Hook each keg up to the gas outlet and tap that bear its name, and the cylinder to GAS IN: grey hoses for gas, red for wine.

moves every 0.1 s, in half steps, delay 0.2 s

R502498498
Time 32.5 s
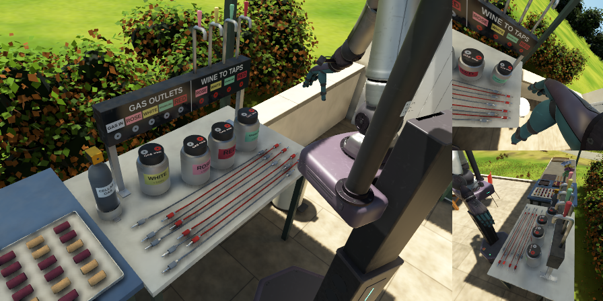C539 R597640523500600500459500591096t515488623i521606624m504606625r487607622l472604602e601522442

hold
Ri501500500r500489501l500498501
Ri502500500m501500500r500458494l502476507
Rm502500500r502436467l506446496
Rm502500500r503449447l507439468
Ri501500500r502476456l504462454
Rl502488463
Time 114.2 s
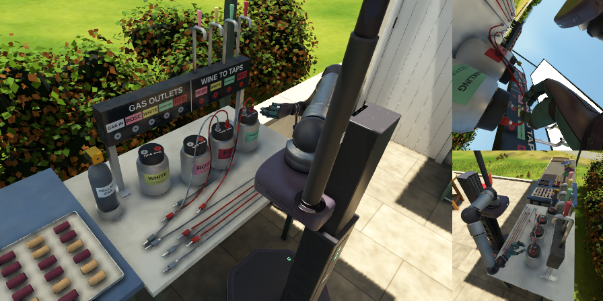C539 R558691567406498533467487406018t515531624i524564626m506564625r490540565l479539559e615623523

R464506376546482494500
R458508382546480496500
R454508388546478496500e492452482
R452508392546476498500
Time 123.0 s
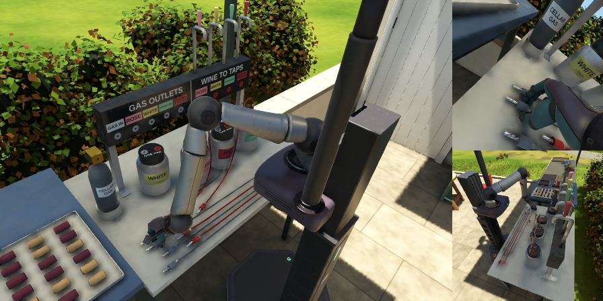C539 R451747417496600496432500573020t515529625i524564626m506564625r490540566l479539559e494616434

hold
R502502500500494500500t499507500i500494500m500495501
R502502502500492500500m500495500
R504504502500492500500i500493500m500495500
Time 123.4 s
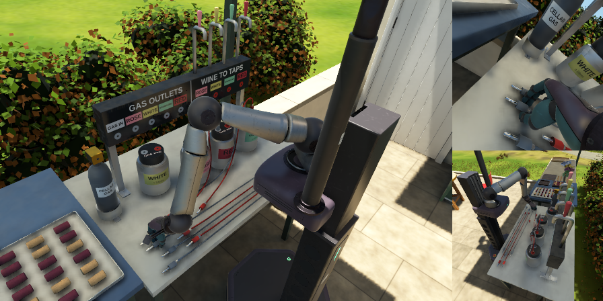C539 R451747418496600497432500573020t515529625i524564626m507563625r490540566l479539559e494616434

Rt500502499i500498499
R504504502t501510497i499494498m500496499r500500499
Rt501518494i498491496m499494497r500500497l500500498
Rt502524492i498488496m499491496l501500497
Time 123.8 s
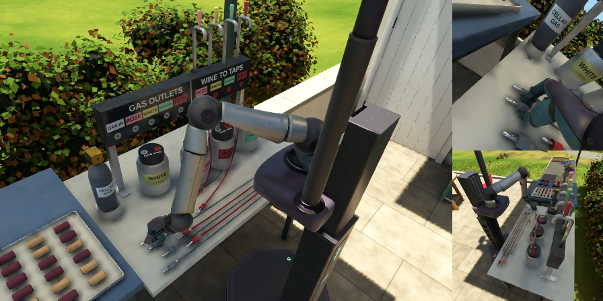C539 R451747418496600496429500570013t515531625i524560626m507559625r490540566l479539559e494616434

Rr500500497
Rt502522492r500500497l501501497
Rr500500497
R504486504502500500500t503527489i497485495m499489495r500500497l500500498
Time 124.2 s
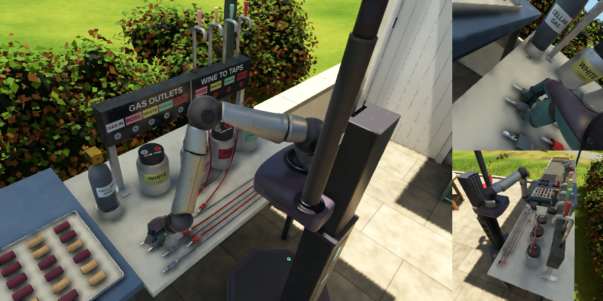C539 R451747417496600496429500570011t515534625i525560626m506558625r490540563l479539557e494616434

R504458506504500498500t503528488i497485494m499488494r500500497l500500498
R502422510508498494500l500500498
R504394520514498488500t504528488i496484494r500501497l500501498
R508380532522494484500
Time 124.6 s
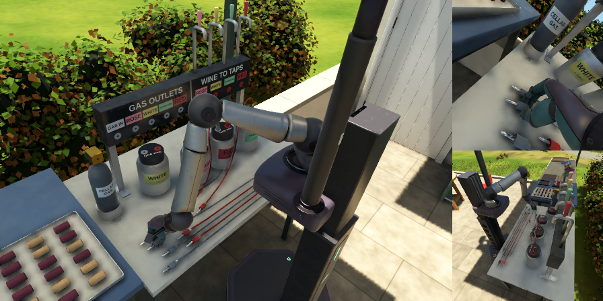C539 R451744418497600497429500570010t514534624i525560626m506558625r491540559l479540554e494614434

R512378546528490478500
R518384560534486476500r499501499l500501499
R522394570536484474500
R528404574538482474500
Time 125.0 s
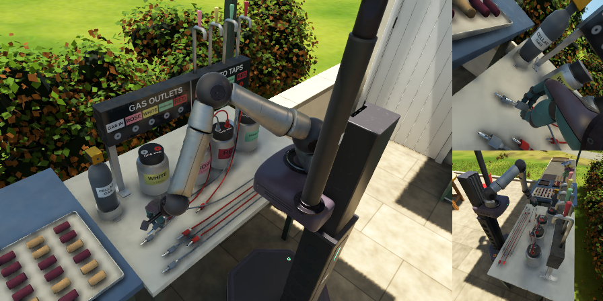C539 R453725424506599510426498567010t514534624i524560626m506558625r491541557l479541552e500600438

R532412576538480474500r500502499
R536420576538480476500
R540426576540480478500
R542430576540480480500
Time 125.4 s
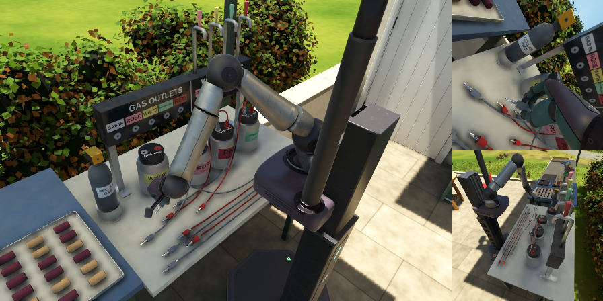C539 R458708439519592534418496557010t514534624i524560626m506558625r490543556l478541551e508587443

R544432576542480480500
R546434576542480482500
R548438576542480484500
R548442576542480484500
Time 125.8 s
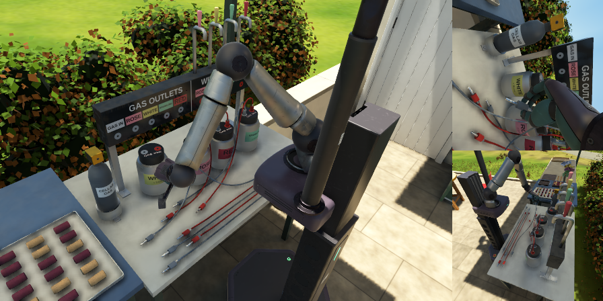C539 R464697451523581554412494547010t514534624i524560626m506558625r490543556l478541551e512581443

R548446576542480486500
R546448578544480486500
R546452580544480488500
R542458582544480490500
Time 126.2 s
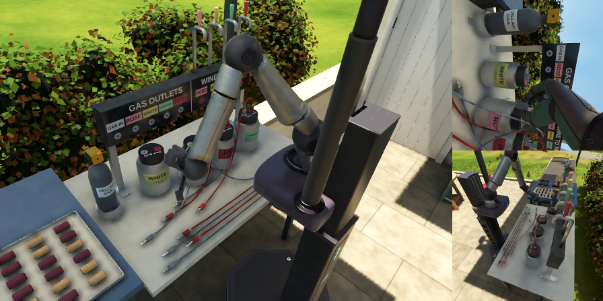C539 R473686466521561576406492533010t514534624i524560626m506558625r490543556l478541551e519575443

R540462586544478492500
R532470588544478492500
R526478592544478494500
R514492596544480494500
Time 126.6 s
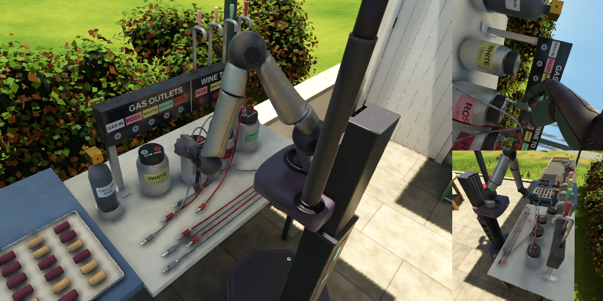C539 R478680479515542589403490521010t514534624i524560626m506558625r490543556l478541551e520574443

R500508600544480496500
R486524596538482498500
R474536584530486500500
R474534560520490500500
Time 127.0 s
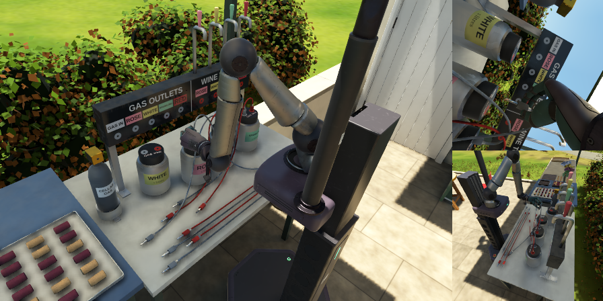C539 R479678495505518598401490507010t514534624i524560626m506558625r490543556l478541551e515579444

R484522534
R494510514
R500502504
hold
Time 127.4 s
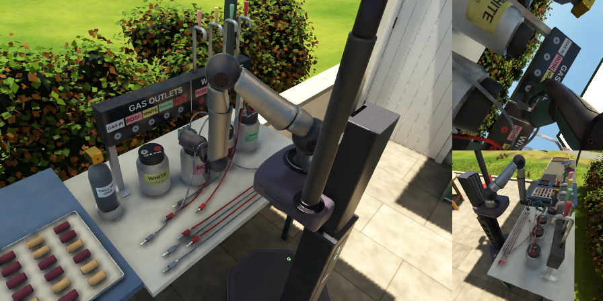C539 R475682504500507600401490501010t514534624i524560626m506558625r490543556l478541551e505590447

hold
R502506502498500498500
R502514504496500496500
R502520504
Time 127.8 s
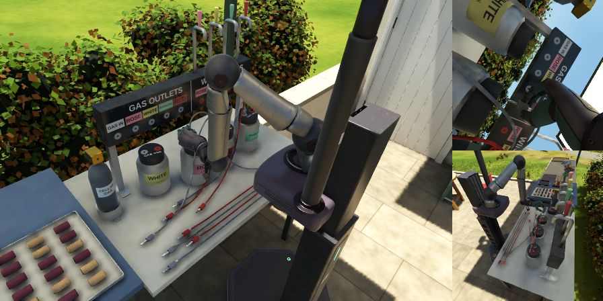C539 R474683505500507600401490501010t514534624i524560626m506558625r490543556l478541551e505591447

R502520502496500498500
R504518500
R504516500
hold
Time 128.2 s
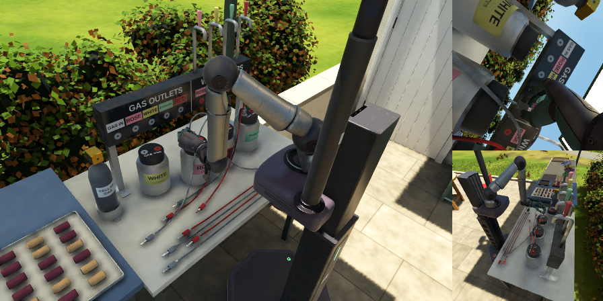C539 R474686505500509600400492501010t514534624i524560626m506558625r490543556l478541551e504592448

hold
hold
hold
R502502500
R502504500
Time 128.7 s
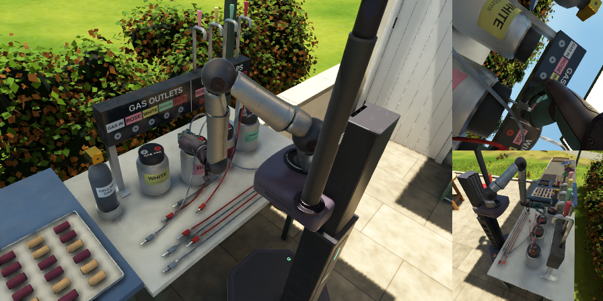C539 R474688505500510600400492501010t515534624i524560626m506558625r490543556l478541551e503594448

R502508498
R504514498
R504518498
R504522498500500502500
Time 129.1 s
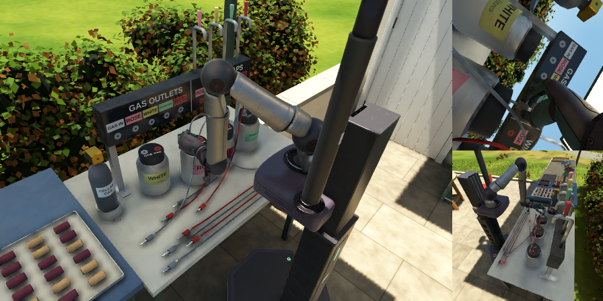C539 R474689505500510600400492501010t514534624i524560626m506558625r490543556l478541551e502595448

R504526498500500502500
R504528500500500502500
R506526500500500504500
R506530500498500504500
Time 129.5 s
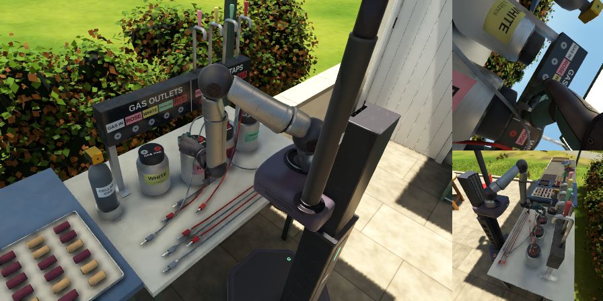C539 R474692505500509600400490501010t513535624i524560626m505559625r490543556l478541551e500598448

R506532500
R504528500
R504520500
hold
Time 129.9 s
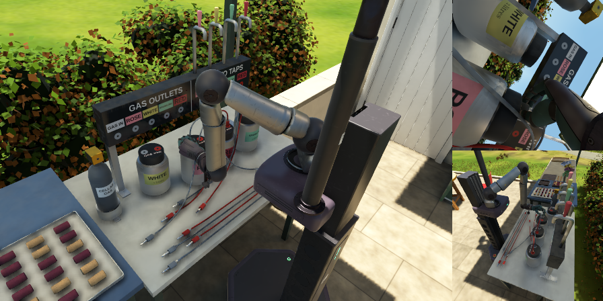C539 R474695505500508600401487501010t512535624i523560626m505559625r490543556l478541551e498603448

hold
hold
R504502500
R504490500
R502488500
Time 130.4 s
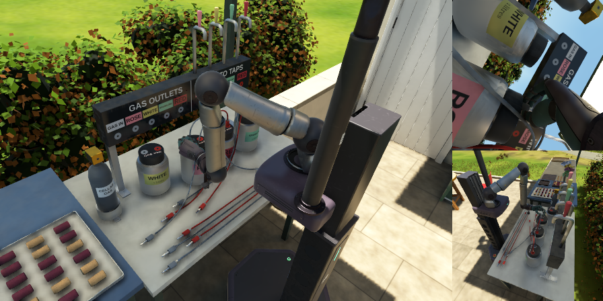C539 R474695505500508600401487501010t512535624i523560626m505559625r490543556l478541551e497604448

hold
hold
hold
R504496500i497484494
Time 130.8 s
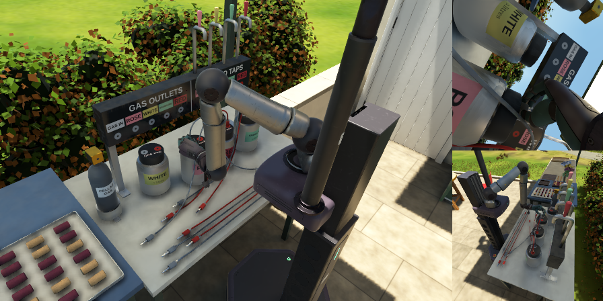C539 R474694505500510600401488501010t514535624i524560626m506559625r490543556l478541551e499601448

Rt503520493i498489496m500492496r500499502l500500501
R502498500t501505498i499498498m500501499r500499504l501498505
Rt500495500i499505499m500506500r500497507
Rt500493500i499505499m500507500r500498507l501498506
Rt500493500i500505500m500506501r500499505
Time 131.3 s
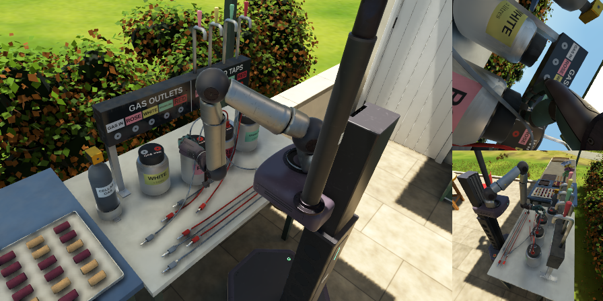C539 R474694505500509600401488501012t515534624i524561626m506560625r490542559l479540554e499601448

Rt500496500i500502500r500500502l500500503
Rt500499500m500501500r500500502
R504500500m500499500
Rt500501500m500499500
